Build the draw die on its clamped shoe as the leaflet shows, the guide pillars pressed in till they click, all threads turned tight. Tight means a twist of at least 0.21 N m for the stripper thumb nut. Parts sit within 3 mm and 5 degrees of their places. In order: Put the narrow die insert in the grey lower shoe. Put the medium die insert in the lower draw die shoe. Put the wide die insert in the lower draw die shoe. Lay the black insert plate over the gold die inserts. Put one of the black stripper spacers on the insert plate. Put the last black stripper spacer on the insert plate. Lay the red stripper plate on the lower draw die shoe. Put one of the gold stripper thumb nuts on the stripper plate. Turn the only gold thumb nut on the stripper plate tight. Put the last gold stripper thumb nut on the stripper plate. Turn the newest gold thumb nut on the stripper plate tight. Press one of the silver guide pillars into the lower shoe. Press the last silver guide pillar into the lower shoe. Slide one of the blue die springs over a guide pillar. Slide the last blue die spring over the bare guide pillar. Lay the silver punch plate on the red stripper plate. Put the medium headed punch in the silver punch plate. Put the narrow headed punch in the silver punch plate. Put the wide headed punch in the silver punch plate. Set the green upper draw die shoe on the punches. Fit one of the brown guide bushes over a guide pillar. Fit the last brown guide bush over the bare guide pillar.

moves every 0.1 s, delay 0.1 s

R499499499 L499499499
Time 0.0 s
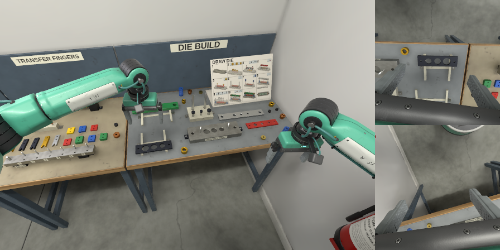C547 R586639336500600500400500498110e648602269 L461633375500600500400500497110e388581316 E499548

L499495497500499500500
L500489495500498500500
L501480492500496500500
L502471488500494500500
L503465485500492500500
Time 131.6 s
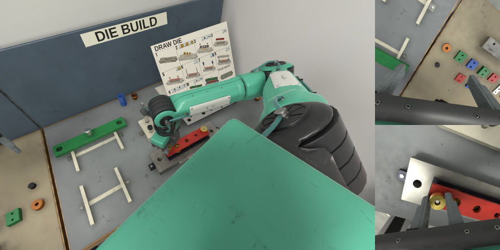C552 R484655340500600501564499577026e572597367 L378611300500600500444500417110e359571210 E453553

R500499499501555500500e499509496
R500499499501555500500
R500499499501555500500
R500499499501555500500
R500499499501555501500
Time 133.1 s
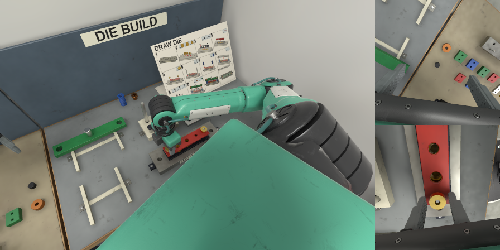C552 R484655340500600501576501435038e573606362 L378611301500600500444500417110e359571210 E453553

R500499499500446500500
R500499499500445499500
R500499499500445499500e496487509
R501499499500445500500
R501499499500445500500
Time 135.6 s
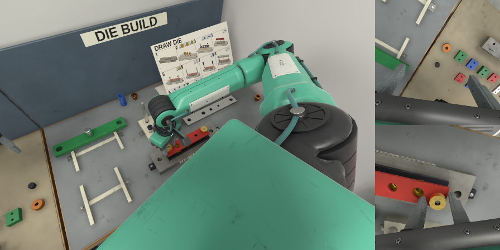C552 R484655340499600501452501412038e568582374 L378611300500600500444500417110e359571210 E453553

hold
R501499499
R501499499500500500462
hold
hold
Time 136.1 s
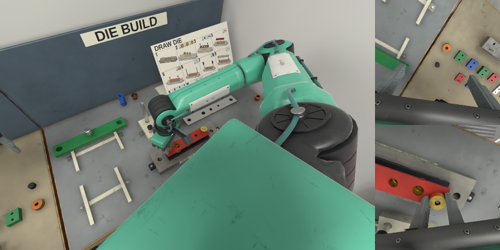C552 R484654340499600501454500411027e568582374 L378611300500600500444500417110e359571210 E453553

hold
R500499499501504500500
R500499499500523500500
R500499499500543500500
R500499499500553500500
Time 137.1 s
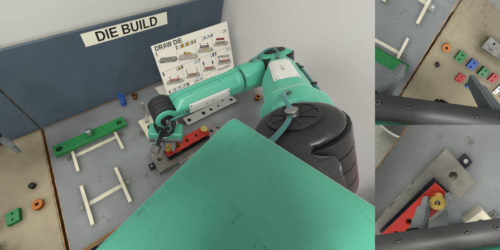C552 R484655340500600501403500524027e570587372 L378611300500600500444500417110e359571210 E453553

R501499499500555500500
R501499499500555500500
R501499499500555500500
R501499499500555501500
R501499499500555501500e502506497
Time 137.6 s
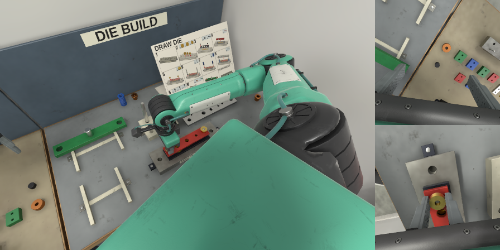C552 R484655340499600500469499595027e572592370 L378611300500600500444500417110e359571210 E453553

R501499498500555500500
R501499498500555500500
R501499498500555500500
R501499498499555500500
R501499498499554500500e500507497
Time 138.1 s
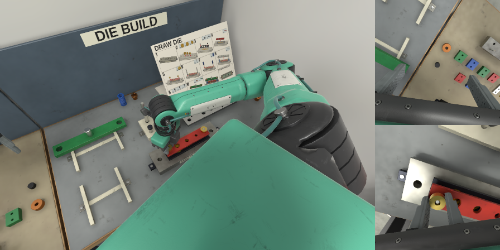C552 R484655340499600501564500577027e573596367 L378611300500600500444500417110e359571210 E453553

R500499498500554500500
R500499498500555500500
R500499498500555501500
R500499498500555501500
R500499498500555501500
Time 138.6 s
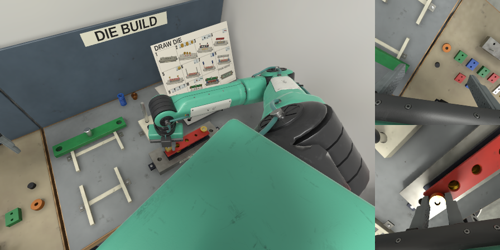C552 R484654340499600501599501487027e573601365 L378611300500600500444500417110e359571210 E453553

R500499498500555501500
R500499498500555501500e500510494
R500499498500551501511
R500499498500532501500
R500499498500512501500
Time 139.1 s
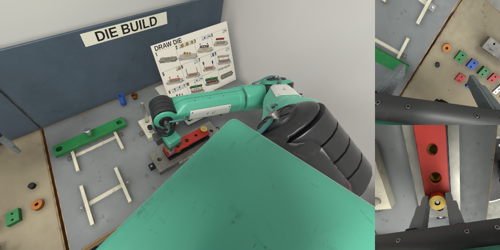C552 R484655340500600502553502415038e574606361 L378611300500600500444500417110e359571210 E453553

hold
R500499500500496500500
R500499500500477500500
R500499499500457500500
R501499499500446500500
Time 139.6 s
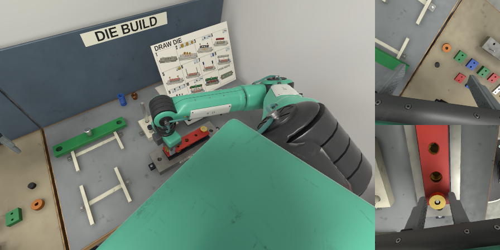C552 R484655340499600501576501435038e574604363 L378611301500600500444500417110e359571210 E453553

R500499499501444500500
R500499499501444500500
R500499499500444500500
R501499499500445500500
R501499499500445500500e497488507
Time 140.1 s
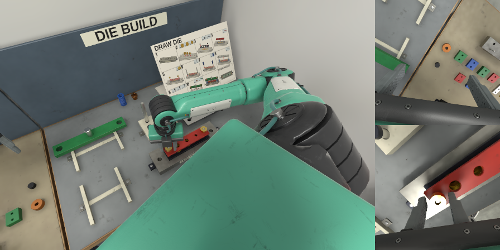C552 R484655340499600501595501531038e573598366 L378611301500600500444500417110e359571210 E453553

R500499498500444500500
R500499499500444500500
R501499499500444500500
R501499499501444500500
R501499499501445500500
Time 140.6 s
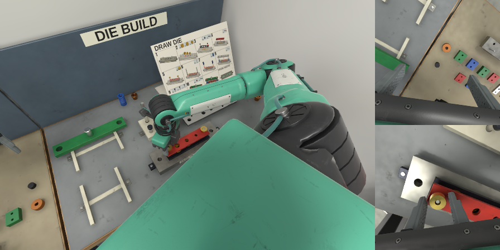C552 R484655340499600500522500598038e572593369 L378611301500600500444500417110e359571210 E453553

R500499499500445500500
R500499499500444500500e495490505
R500500499500444500500
R501499499500444500500
R501499499500444500500
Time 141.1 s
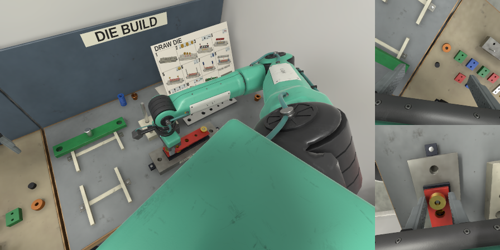C552 R484655340500600500428500569038e571589371 L378611301500600500444500417110e359571210 E453553

R501499499500445500500
R500499499500445500500
R500499499500444499500
R500499499501444500500
R500499499500444500500e494492504
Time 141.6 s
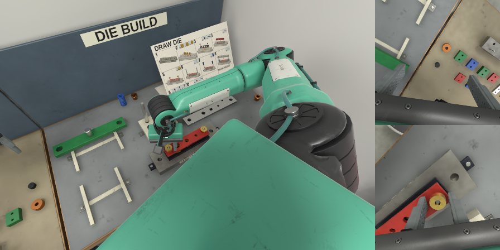C552 R484655340500600501403500474038e569586372 L378611300500600500444500417110e359571210 E453553

R501499499500444500500
R501499500500444500500
R501499499500448500500
R500499499501467500500
hold
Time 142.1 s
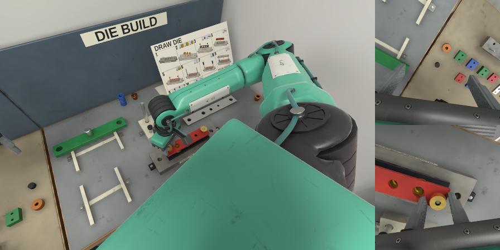C552 R484655340500600501460501408038e568582374 L378611300500600500444500417110e359571210 E453553

hold
hold
R501499499500500500462
hold
hold
hold
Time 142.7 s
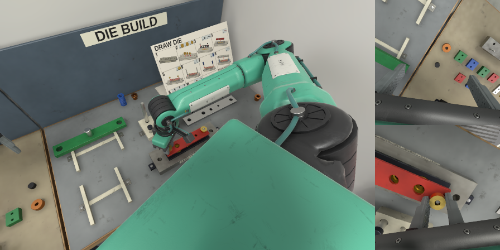C552 R484655340500600501461501408027e568582374 L378611301500600500444500417110e359571210 E453553

R501499499500512500500
R500499499500534500500
R500499499500550500500e499505499
R500499499500555501500
R500499499500556501500
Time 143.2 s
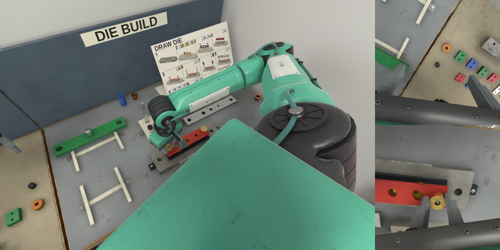C552 R484655340500600501420501440027e569584373 L378611300500600500444500417110e359571210 E453553

R500499499500556501500
R500499499500556501500
R500499499500556501500
R500499499500556501500e502505498
R501499499500556501500
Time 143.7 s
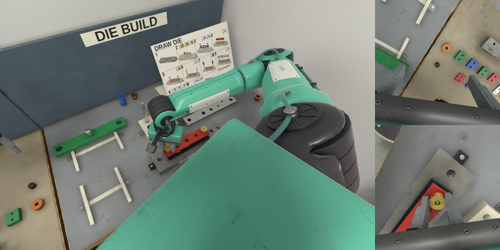C552 R484655340500600501407500537027e570588371 L378611300500600500444500417110e359571210 E453553

R501499499501556501500
R501499499501556501500
R501499499501556501500
R501499499501555501500
R501499499501555501500
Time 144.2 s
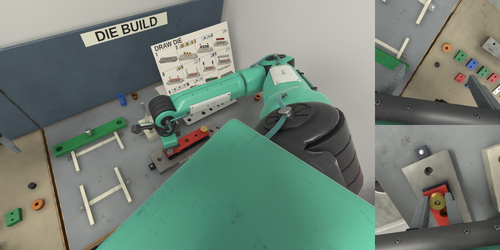C552 R484655340499600501484499599027e572593369 L378611300500600500444500417110e359571210 E453553

R501499499500556500500e500508497
R501499499500556500500
R501499499500556500500
R501499499500556500500
R501499499500556501500
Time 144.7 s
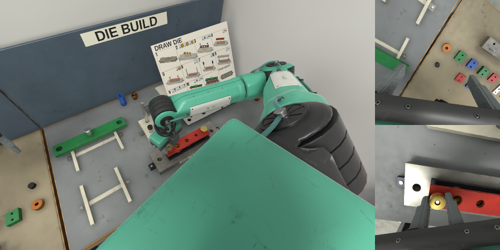C552 R484655340500600501576499565027e573597367 L378611300500600500444500417110e359571210 E453553

R500499499500556501500
R500499499500555501500e499509495
R500499499500555501500
R500499498500556501500
R500499499500556501500
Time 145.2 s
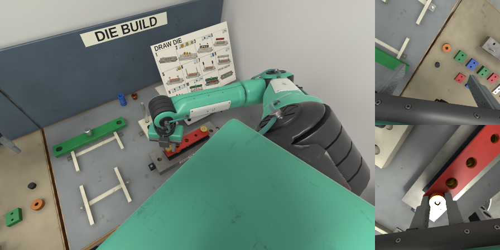C552 R484655340500600502595501468027e573603363 L378611300500600500444500417110e359571210 E453553

R500499499500556501500
R500499499500544501511
R500499499500522500500
hold
hold
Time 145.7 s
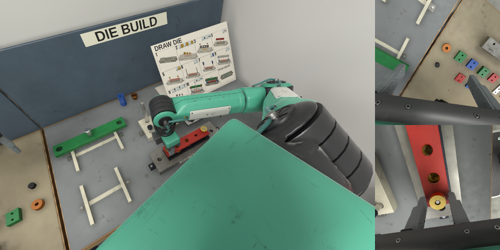C552 R484655340500600501551501414038e573608361 L378611301500600500444500417110e359571210 E453553

R500500499501488500500
R501499499501467500500
R501499499500452500500e498485510
R500499499500448500500
R500499499500447500500
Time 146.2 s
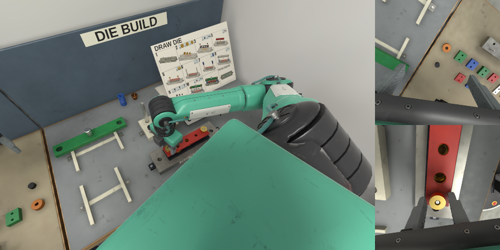C552 R484655340500600502586501450038e573603364 L378611301500600500444500417110e359571210 E453553

R500499498500447500500
R501499499500447500500
R501499499500447499500
R501499499501447499500
R500499499500447500500
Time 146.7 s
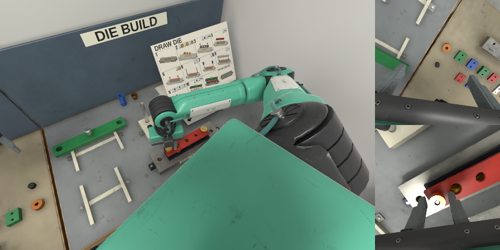C552 R484655340500600502590499544038e572598367 L378611301500600500444500417110e359571210 E453553

R500499499500447500500
R500499499500447500500e496489506
R500499499500447500500
R500499499500448500500
R501499499500448499500
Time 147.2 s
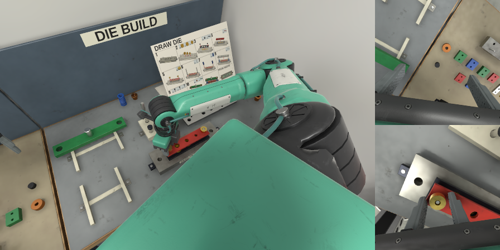C552 R484655340499600501514499599038e572593369 L378611301500600500444500417110e359571210 E453553

R501499499500447499500
R500499499500447500500
R500499499500447500500
R500499499500447500500
R500499499500447500500e496490505
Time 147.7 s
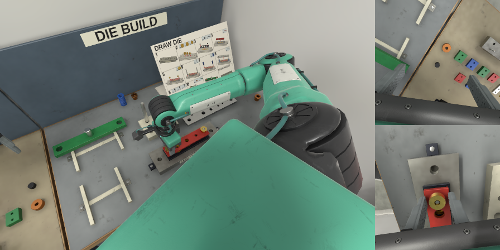C552 R484655340499600501426499568038e571589371 L378611300500600500444500417110e359571210 E453553

R501499499500447499500
R501499499501447499500
R500500498500447500500
R500499499500447500500
R501499499500447499500
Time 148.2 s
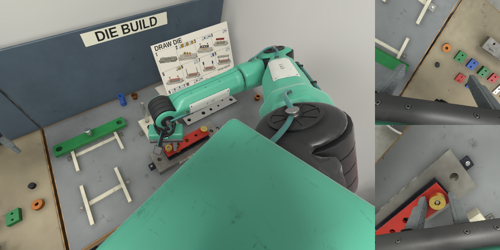C552 R484655340499600501403500477038e569585373 L378611300500600500444500417110e359571210 E453553

R500499499500447499500
R500499499500447499500
R500499499500447500500
R501499499500459500500
R501499499500480500500
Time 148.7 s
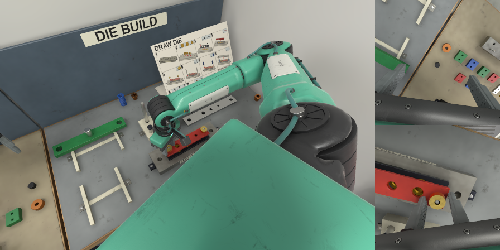C552 R483655340500600501464501407038e568582374 L378611300500600500444500417110e359571210 E453553

hold
hold
R500499499501500500462
hold
R500499499500500500500
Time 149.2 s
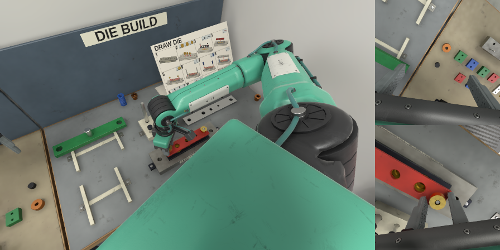C552 R484655340500600501473501404027e568582374 L378611300500600500444500417110e359571210 E453553

hold
R500499499500504500500e496498501
R500499499500522500500
R500499499500541500500
R500499499500551500500
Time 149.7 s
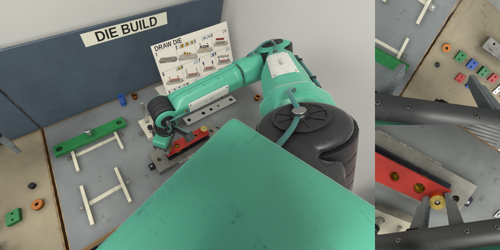C552 R483655340500600501453501412026e568583374 L378611300500600500444500417110e359571210 E453553

R500499499500553500500
R500499499500553501500
R500499499500553501500
R500499499500553500500
R500499499501553500500e500505499
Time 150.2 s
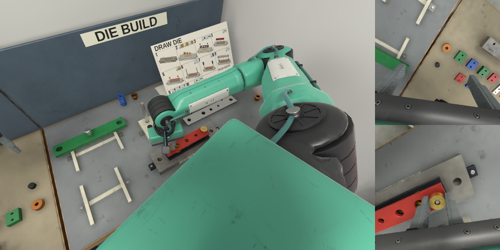C552 R484655340500600501401501489026e569587372 L378611300500600500444500417110e359571210 E453553

R500499499501553501500
R500499498501553501500
R500499498500553500500
R500499498500553501500
R500499498500553501500
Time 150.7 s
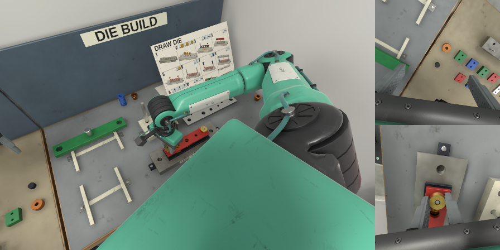C552 R484655340500600501435500576026e570590370 L378611300500600500444500417110e359571210 E453553

R500499499500553501500
R500499499500553500500e500506498
R499499499500553500500
R499499499500553500500
R499499499501553500500
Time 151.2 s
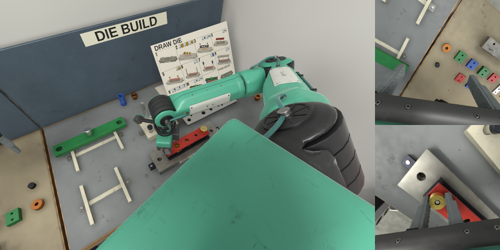C552 R484655340500600500527500596026e571594369 L378611300500600500444500417110e359571210 E453553

R499499499501553500500
R499499499501553501500
R499499499501553501500
R500499499500553500500e500508496
R499499499500553500500
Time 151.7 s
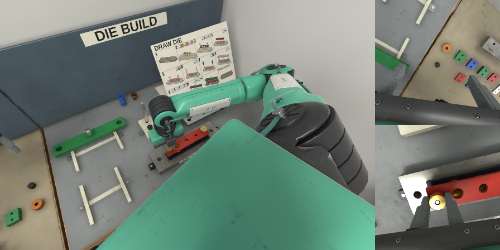C552 R484655340500600501595500532026e573599366 L378611301500600500444500417110e359571210 E453553

R499499499500553500500
R499499499500553500500
R500499499500553501500
R500499499500553501500
R500499499500549500512
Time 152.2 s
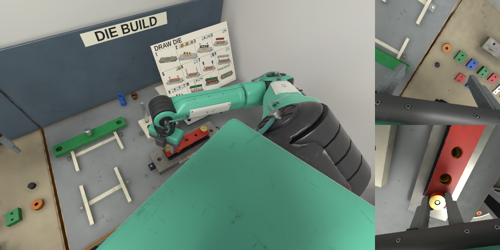C552 R484655340500600501579501439026e574605362 L378611301500600500444500417110e359571210 E453553

R500499499501531500500e498506497
R500499499501512500500
hold
R500500499499496500500
R500500499499477500500
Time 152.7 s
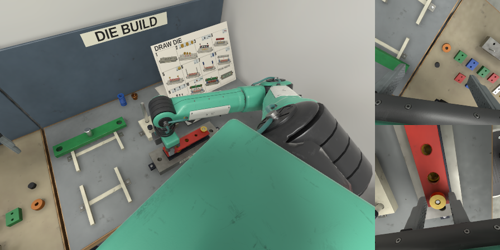C552 R484655340500600502552501414038e573606361 L378611301500600500444500417110e359571210 E453553

R501499499500457500500
R501499499501446500500
R500499499500444500500
R500499499500445500500
R501499499500445500500
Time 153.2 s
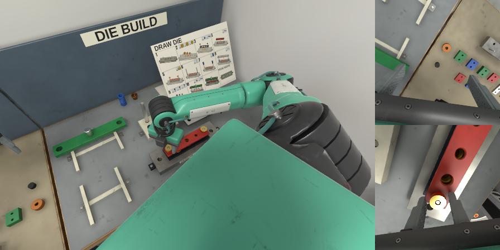C552 R483655340500600501598500480038e573601365 L378611301500600500444500417110e359571210 E453553

R501499499500445500500
R500498499500445500500
R500499499500444500500e496488507
R500499499500444500500
R501499499500445500500
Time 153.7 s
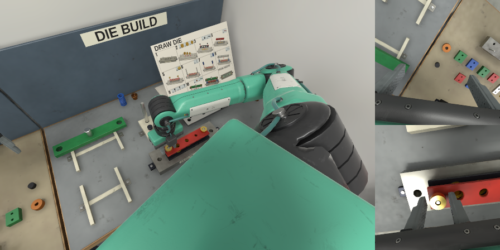C552 R483655340500600501568500573038e572595368 L378611301500600500444500417110e359571210 E453553

R501499499500445500500
R501499499500445500500
R500499499500445500500
R500499499500445500500
R500499499500444500500
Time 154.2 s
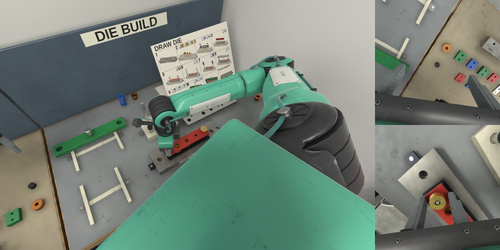C552 R483655340500600501474499596038e571591370 L378611301500600500444500417110e359571210 E453553

R501499499500444499500e495492505
R501499499500445499500
R500499499500445500500
R500499499500444500500
R500499499500444500500
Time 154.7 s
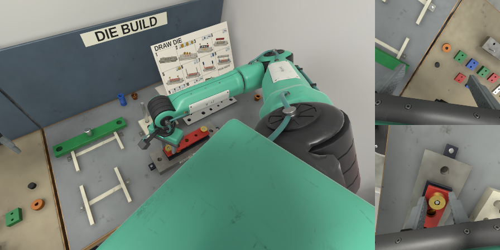C552 R484655340500600501404500527038e569587372 L378611300500600500444500417110e359571210 E453553

R500499499500445500500e495491504
R500499499500445500500
R501499499500445499500
R501499499500445499500
R500499499500445500500
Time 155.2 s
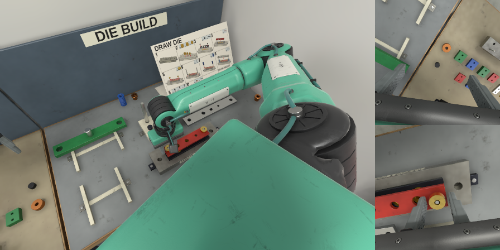C552 R484655340500600501426501433038e568583374 L378611300500600500444500417110e359571210 E453553

R500499499500444500500
R501499499500448500500
R501499499500467500500
hold
hold
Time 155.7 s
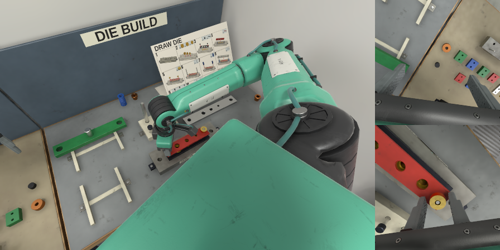C552 R484655340499600501498501400038e568581374 L378611300500600500444500417110e359571210 E453553

hold
R500499499500500500462
hold
hold
hold
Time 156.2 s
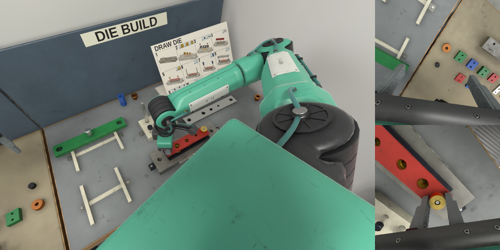C552 R484655340500600501498501400027e568581374 L378611301500600500444500417110e359571210 E453553

R500499500501512500500
R500499499500534500500e498502500
R500499499500550500500
R500499499500555500500
R500499499500555500500
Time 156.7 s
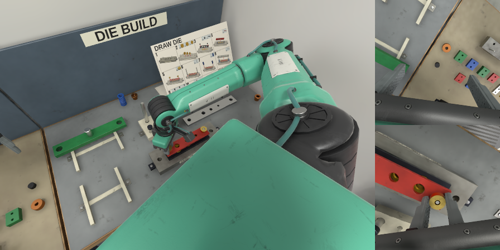C552 R484655340500600501448501415027e568583374 L378611301500600500444500417110e359571210 E453553

R500499499500555500500
R500499499500556500500
R500499499500556500500
R500499499500555500500
R500499499500555500500e500505498
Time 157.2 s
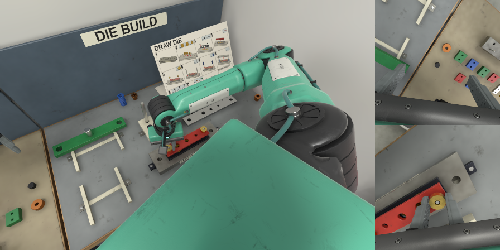C552 R484655340500600501400500500027e569587372 L378611301500600500444500417110e359571210 E453553

R500499499500555501500
R500499499500556501500
R500499499500556500500
R500499499501555500500
R499499499501555500500
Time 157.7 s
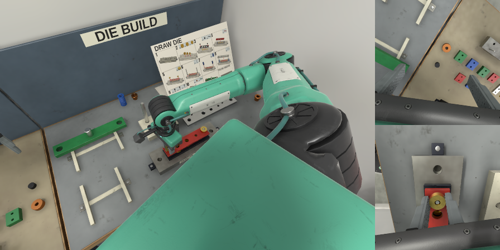C552 R484655340500600500448500585027e571591370 L378611301500600500444500417110e359571210 E453553

R499499499500556501500e500507497
R499499499500556501500
R499499499500555501500
R499499499500555500500
R499499499501555500500
